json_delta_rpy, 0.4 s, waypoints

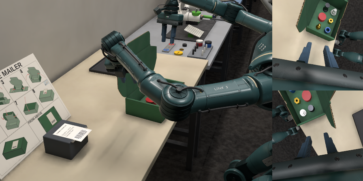R 557 -173 245, 0 18 -98, 99 -16 -3, 34. L 541 225 218, 2 -53 -85, -98 -18 8, 34. Base. Camera -5 1198 752, 42 -78 -46, -88 -47 -1

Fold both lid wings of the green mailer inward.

{"right": {"position": {"x": 62.6, "y": 10.0, "z": 12.8}, "rotation": {"roll": 0.5, "pitch": -1.6, "yaw": 10.1}}, "left": {"position": {"x": 77.1, "y": -6.5, "z": 11.3}, "rotation": {"roll": -2.7, "pitch": -3.6, "yaw": -9.7}}, "base": {"forward": 0.0, "left": -0.1, "turn_left": 0.0}}
